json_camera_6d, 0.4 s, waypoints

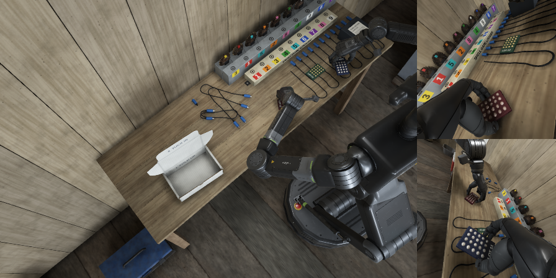R 618 -358 1571, 9 38 92, -99 11 5, 50, tips 15 12 125, 23 77 125, 6 77 125, -10 43 56, -22 41 51. L 383 -180 1637, 8 38 92, 6 92 -39, 54, tips 15 -9 125, 24 -78 126, 6 -78 125, -10 -40 66, -21 -39 60. Base. Camera 1484, -9 -38 -92
{"right": {"position": [0.618, -0.358, 1.571], "rotation": [0.086, 0.916, -0.392, -0.992, 0.114, 0.050], "gripper": 0.050, "thumb": [0.015, 0.012, 0.125], "index": [0.023, 0.077, 0.125], "middle": [0.006, 0.077, 0.125], "ring": [-0.010, 0.043, 0.056], "little": [-0.022, 0.041, 0.051]}, "left": {"position": [0.383, -0.180, 1.637], "rotation": [0.995, -0.090, -0.051, 0.064, 0.920, -0.388], "gripper": 0.054, "thumb": [0.015, -0.009, 0.125], "index": [0.024, -0.078, 0.126], "middle": [0.006, -0.078, 0.125], "ring": [-0.010, -0.040, 0.066], "little": [-0.021, -0.039, 0.060]}, "base": [0.000, 0.000, 0.000]}

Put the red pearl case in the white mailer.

{"right": {"position": [0.617, -0.358, 1.570], "rotation": [0.096, 0.914, -0.395, -0.991, 0.124, 0.047], "gripper": 0.036, "thumb": [0.016, 0.031, 0.122], "index": [0.023, 0.068, 0.124], "middle": [0.006, 0.069, 0.124], "ring": [-0.010, 0.042, 0.056], "little": [-0.021, 0.040, 0.052]}, "left": {"position": [0.378, -0.195, 1.589], "rotation": [0.994, -0.093, -0.057, 0.063, 0.918, -0.393], "gripper": 0.035, "thumb": [0.016, -0.032, 0.122], "index": [0.023, -0.067, 0.124], "middle": [0.006, -0.068, 0.123], "ring": [-0.010, -0.040, 0.061], "little": [-0.020, -0.039, 0.056]}, "base": [0.000, 0.000, 0.000]}
